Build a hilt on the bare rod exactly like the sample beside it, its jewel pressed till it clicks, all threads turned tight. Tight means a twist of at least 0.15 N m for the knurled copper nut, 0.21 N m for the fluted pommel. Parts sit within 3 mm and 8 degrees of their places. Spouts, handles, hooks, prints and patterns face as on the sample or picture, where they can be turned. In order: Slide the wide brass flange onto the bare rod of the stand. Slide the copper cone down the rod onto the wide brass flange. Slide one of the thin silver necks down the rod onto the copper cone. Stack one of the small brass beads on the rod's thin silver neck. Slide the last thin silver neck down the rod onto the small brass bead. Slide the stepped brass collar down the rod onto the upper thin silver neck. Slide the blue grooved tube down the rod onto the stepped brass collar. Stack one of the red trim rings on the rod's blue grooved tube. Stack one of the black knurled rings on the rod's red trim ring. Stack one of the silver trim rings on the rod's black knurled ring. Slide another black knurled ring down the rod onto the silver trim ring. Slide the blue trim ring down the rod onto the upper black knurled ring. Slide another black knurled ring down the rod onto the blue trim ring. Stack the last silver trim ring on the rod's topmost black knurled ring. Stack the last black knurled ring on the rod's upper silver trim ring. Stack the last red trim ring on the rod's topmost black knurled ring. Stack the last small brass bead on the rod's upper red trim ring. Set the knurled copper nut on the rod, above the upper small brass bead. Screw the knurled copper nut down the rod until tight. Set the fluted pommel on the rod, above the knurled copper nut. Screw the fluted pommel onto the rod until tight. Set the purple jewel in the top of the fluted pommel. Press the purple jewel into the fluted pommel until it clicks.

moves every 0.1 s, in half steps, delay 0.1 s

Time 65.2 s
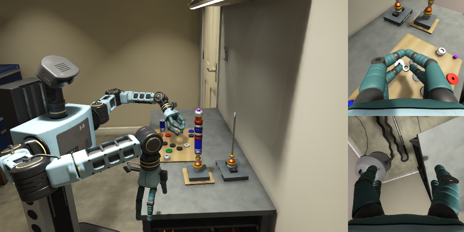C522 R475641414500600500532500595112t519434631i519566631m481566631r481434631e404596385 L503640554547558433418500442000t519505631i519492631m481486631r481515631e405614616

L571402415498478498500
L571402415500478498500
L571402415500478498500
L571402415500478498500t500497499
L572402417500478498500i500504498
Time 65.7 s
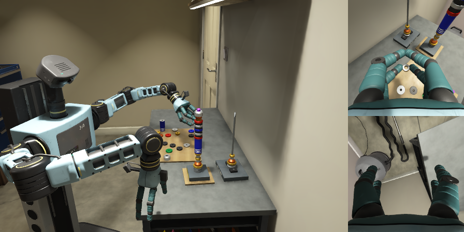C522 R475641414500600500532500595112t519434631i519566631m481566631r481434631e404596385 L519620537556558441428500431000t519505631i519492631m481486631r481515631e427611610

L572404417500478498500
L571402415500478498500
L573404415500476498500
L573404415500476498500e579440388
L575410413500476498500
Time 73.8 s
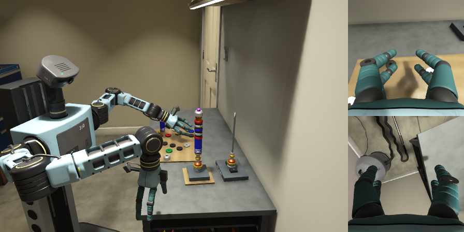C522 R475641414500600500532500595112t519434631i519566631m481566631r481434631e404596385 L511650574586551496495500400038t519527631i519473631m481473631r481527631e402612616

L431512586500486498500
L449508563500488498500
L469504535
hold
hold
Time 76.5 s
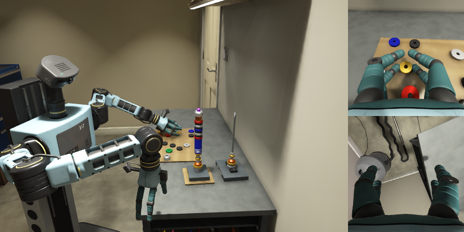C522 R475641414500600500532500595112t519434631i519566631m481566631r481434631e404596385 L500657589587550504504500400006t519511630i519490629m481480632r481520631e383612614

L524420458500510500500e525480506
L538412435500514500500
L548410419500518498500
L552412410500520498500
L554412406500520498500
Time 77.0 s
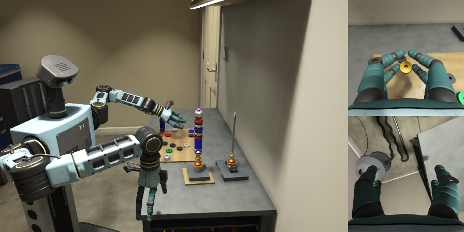C522 R475641414500600500532500595112t519434631i519566631m481566631r481434631e404596385 L507641578586550496496500400005t519511630i519490629m481480632r481520631e390608615

L556414406500520498500
L556414406500520498500
L556414406500522498500
L554412406500522498500
L554412406500522498500
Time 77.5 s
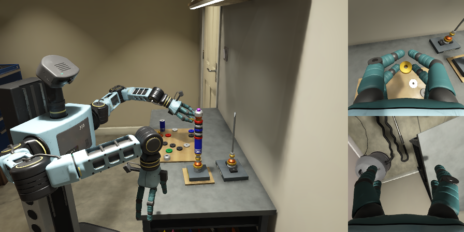C522 R475641414500600500532500595112t519434631i519566631m481566631r481434631e404596385 L519624558585550483481500402005t519511630i519490629m481480631r481520631e411609615

L554412406500520498500
L554412406500520498500
L554414406500520498500
L554414406500520498500
L554414406500520498500e596482420
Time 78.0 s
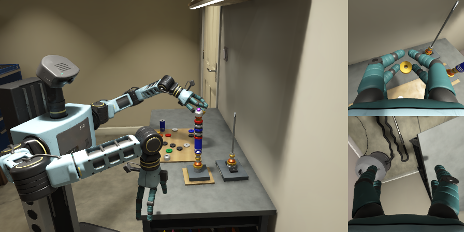C522 R475641414500600500532500595112t519434631i519566631m481566631r481434631e404596385 L531606538581551471466500406005t519511630i519490629m481480631r481520631e435611605

L553414404500520498500e587470413
L555414404502520498500e578464406
L557420402502520498500
L561430399499520496500
L564452394499520496500
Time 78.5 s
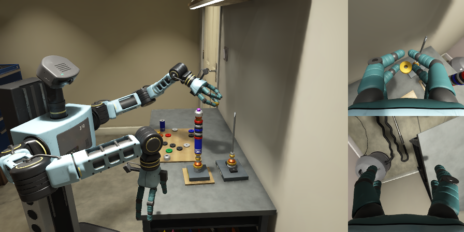C522 R475641414500600500532500595112t519434631i519566631m481566631r481434631e404596385 L543589518576551459452500412005t519511630i519490629m481480631r481520631e454605586

L567472390499520496500
L567492390500520498500
L564502396500518498500
L551508417499514496500
L537506441499510496500
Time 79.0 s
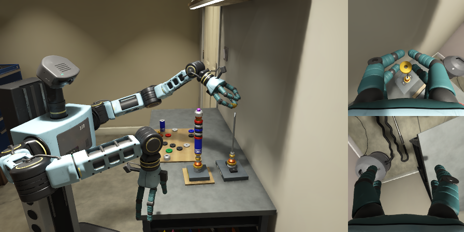C522 R475641414500600500532500595112t519434631i519566631m481566631r481434631e404596385 L557585495568551447439500421005t519511630i519490629m481480632r481520631e464598561

L521504468
hold
hold
hold
hold
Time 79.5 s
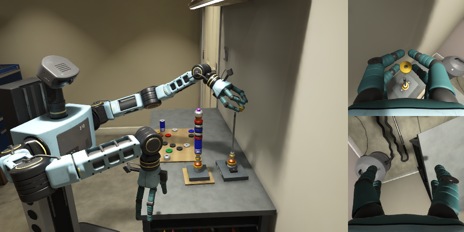C522 R475641414500600500532500595112t519434631i519566631m481566631r481434631e404596385 L561586489567550445436500423005t519511630i519490629m481480631r481520631e465595550

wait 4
L496498501
L494498503
L489498510
L482500517500498500500
L479504522
L477506520
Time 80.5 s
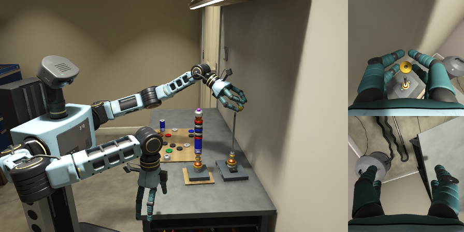C522 R475641413500600500532500595112t519434631i519566631m481566631r481434631e404596385 L560586490567550446437500422005t519511630i519490629m481480631r481520631e465596553

L482508515
L489510508
L494514503
L496518501
L496524501
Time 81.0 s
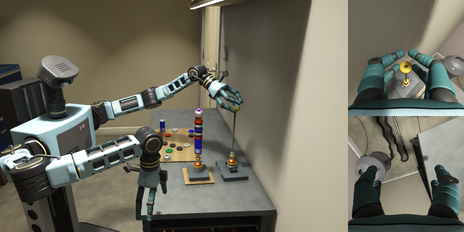C522 R475641414500600500532500595112t519434631i519566631m481566631r481434631e404596385 L558588493568550446437500422005t519511630i519490629m481480631r481520631e465599559

L496532501
L496550501
L496566501
L498584500
L498598500
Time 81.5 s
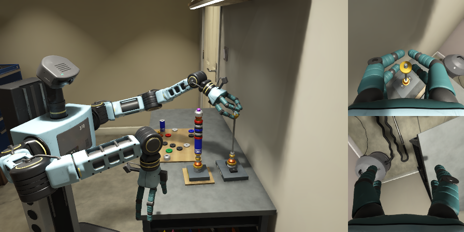C522 R475641414500600500532500595112t519434631i519566631m481566631r481434631e404596385 L558596493568550446438500422005t519511630i519490629m481480631r481520631e465604562

L498606500
L496610501
L496610501
L496608501
L496596501
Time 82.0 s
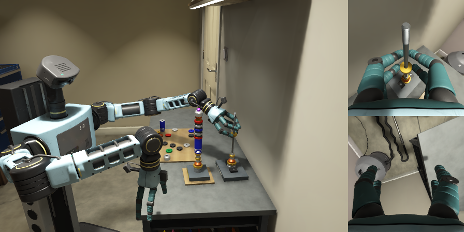C522 R475641414500600500532500595112t519434631i519566631m481566631r481434631e404596385 L558618493568550446438500422005t519511630i519490629m481480631r481520631e464615569

L496580501
L498556500
L498536500
L498518500
hold
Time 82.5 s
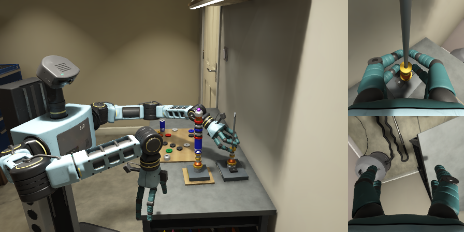C522 R475641414500600500532500595112t519434631i519566631m481566631r481434631e404596385 L558634493568550446437500422005t519511630i519490629m481480631r481520631e463621571

hold
hold
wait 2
Lt500502500i500497500m500506498r500494498
Lt500509501i500491502m500500499r500500499
Lt500514501i500485502m500494499r500506499
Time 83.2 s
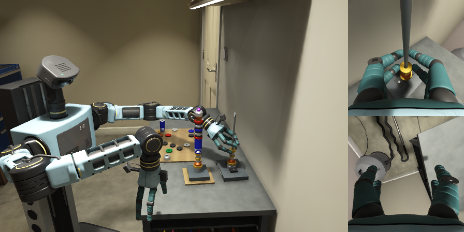C522 R475641414500600500532500595112t519434631i519566631m481566631r481434631e404596385 L558635493568550446437500422006t519512630i519489629m481480631r481520631e462622571

Lt500513501i500485502m500493500r500507500
Lm500494500r500507500
L496500501r500503500
hold
hold
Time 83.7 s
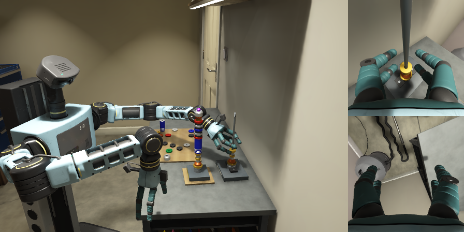C522 R475641414500600500532500595112t519434631i519566631m481566631r481434631e404596385 L558635493568550446437500422038t519527631i519473631m481473631r481528631e462622571

hold
L485498510
L469498523
L443498548
L424500571
L413502591
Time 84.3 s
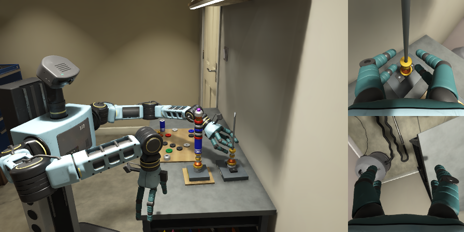C522 R475641413500600500532500595112t519434631i519566631m481566631r481434631e404596385 L553636496568550446438500422038t519527631i519473631m481472631r481528631e460622577

L412504605
L413506613498502500500
L416506617
L416506617
L418506617500500500500
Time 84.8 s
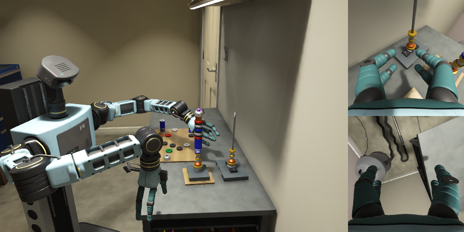C522 R475641414500600500532500595112t519434631i519566631m481566631r481434631e404596385 L536636518568549446438500422038t519527631i519473631m481472631r481528631e443619600

L418508617
L418508619500500500500
L418506619498500500500
L418506619e373460527
L418506621
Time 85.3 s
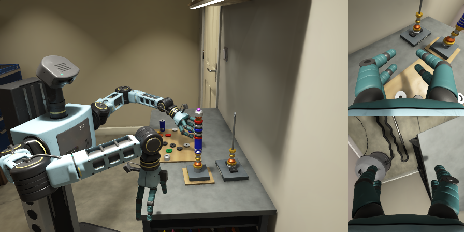C522 R475641414500600500532500595112t519434631i519566631m481566631r481434631e404596385 L519638542569548445438500422038t519527631i519472631m481472631r481528631e416608613

L420506620
L418506621498500498500
L418506619
L418506617
L418506617
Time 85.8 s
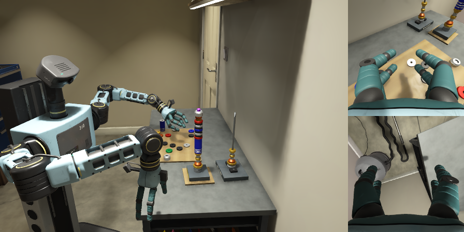C522 R475641414500600500532500595112t519434631i519566631m481566631r481434631e404596385 L502640567569547446438500421038t519527631i519472631m481472631r481528631e390608615

L418506617498500498500
L418506617
L419508614
L425508609
L437506589
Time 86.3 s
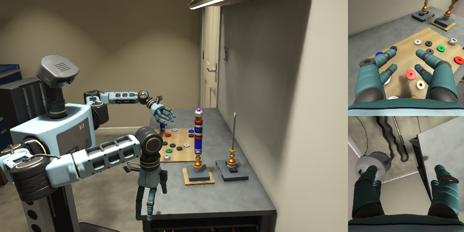C522 R474641414500600500532500595112t519434631i519566631m481566631r481434631e404596385 L486641592570546445438500421038t519527631i519472631m481472631r481528631e371615610

L454502566
L472500537
hold
hold
hold
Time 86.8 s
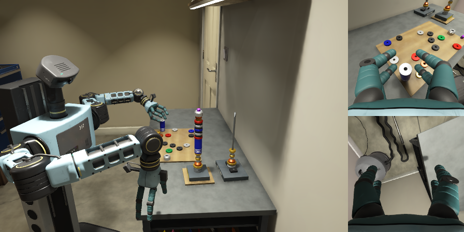C522 R475641414500600500532500595112t519434631i519566631m481566631r481434631e404596385 L477642605570546445438500421038t519527631i519472631m481472631r481528631e367618608

L498498500
hold
L498506500500500498500
L498518498
L498526498
L498528498
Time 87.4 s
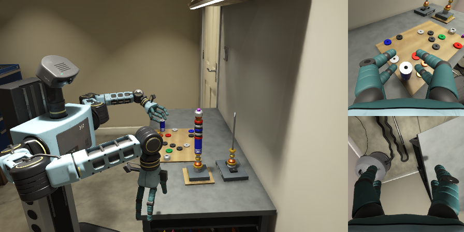C522 R475641414500600500532500595112t519434631i519566631m481566631r481434631e404596385 L477644605570545445438500421038t519527631i519472631m481472631r481528631e367619608

L498522500
hold
hold
L498500498
hold
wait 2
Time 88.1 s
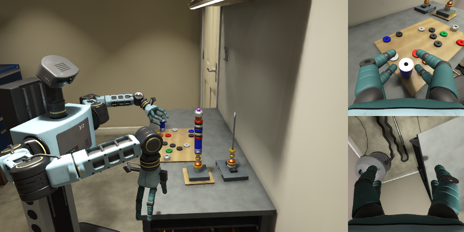C522 R475641414500600500532500595112t519434631i519566631m481566631r481434631e404596385 L477648605570545445438500421038t519527631i519472631m481472631r481528631e367620608

L498502498t500495500i500506500m500506500r500495500
L498504498t500489500i500512500m500512500r500488500
Lt500489500i500512500m500512500
Lt500495500i500505500m500505500r500494500
Lt500501499i500502498m500505498r500496498
Lt500500498i500505497m500509496r500491496
Lm500510496
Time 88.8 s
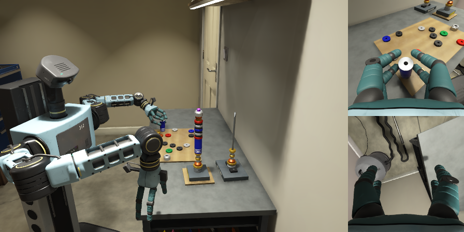C522 R474641414500600500532500595112t519434631i519566631m481566631r481434631e404596385 L477648605570545445438500421018t519518630i519483630m481478632r481522631e367620608

hold
hold
L498484498
L501466496
L515440477
L529424455
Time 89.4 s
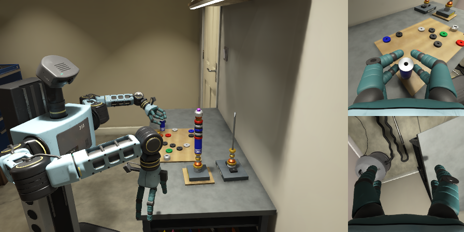C522 R475641414500600500532500595112t519434631i519566631m481566631r481434631e404596385 L477647605570545445438500421013t519516629i519488628m481478631r481522631e367620608

L546420432
L557422416500498498500
L564426407
L566426404
L567426402500498498500
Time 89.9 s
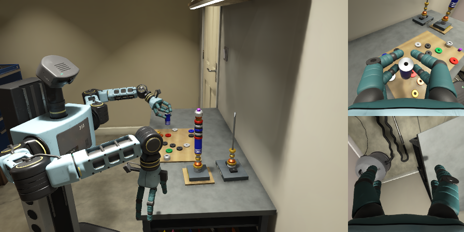C522 R475641414500600500532500595112t519434631i519566631m481566631r481434631e404596385 L487632592570546445439500421012t519516629i519488628m481478631r481522631e372612611

L567426402
L567426402498498498500
L567426402
L567426402e596470507
L567426402500498498500e604480503
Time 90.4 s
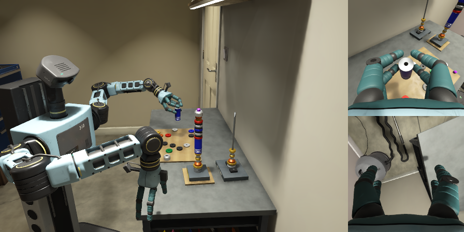C522 R475641414500600500532500595112t519434631i519566631m481566631r481434631e404596385 L501617572571546446439500420012t519516629i519488628m481478631r481522631e388603614

L567426402e615492498
L567426402e628514491
L567426402
L568426404497496496500
L570426408e691602427
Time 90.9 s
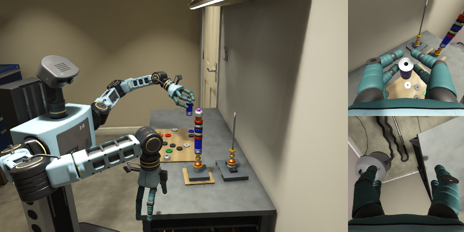C522 R475641414500600500532500595112t519434631i519566631m481566631r481434631e404596385 L516602551570547446439500421012t519516629i519488628m481478631r481522631e413602614

L570426410e684580397
L570424406498494498500e663538378
L567424400e635502373
L565422398
L565424398502496498500
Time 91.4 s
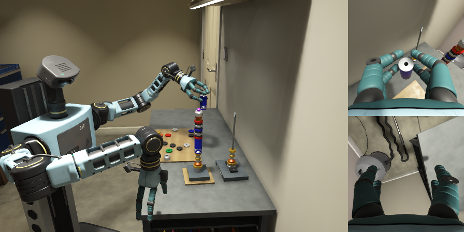C522 R475641414500600500532500595112t519434631i519566631m481566631r481434631e404596385 L531588532572546447441499419012t519516629i519488628m481478631r481522631e449616594

L566432396
L570442393
L573460391501496496500
L573476391
L574492393
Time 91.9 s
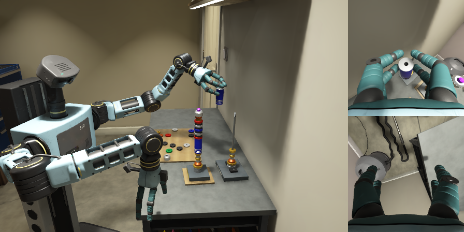C522 R475641414500600500532500595112t519434631i519566631m481566631r481434631e404596385 L547575510572546448442499418012t519516629i519488628m481478631r481522631e463605569

L569502400
L556506420
L539506443502496498500
L522502470
hold
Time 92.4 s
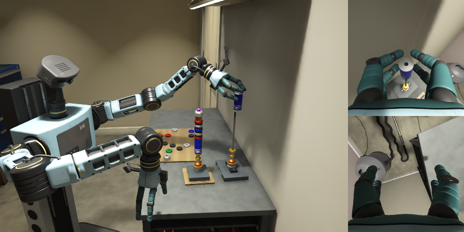C522 R475641413500600500532500595112t519434631i519566631m481566631r481434631e404596385 L560575491573546449443499418012t519516629i519488628m481478631r481522631e465596547

hold
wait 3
L496498501
hold
hold
L489498508
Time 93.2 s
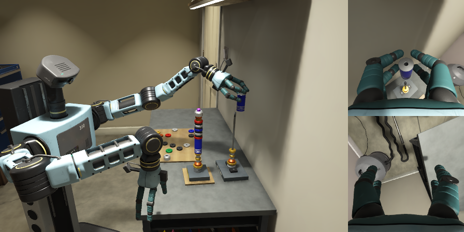C522 R475641414500600500532500595112t519434631i519566631m481566631r481434631e404596385 L562576489574545450444500417012t519516629i519488628m481478631r481522631e465594545

L480500513
L475504520
L475508520
L482510515
L487512508
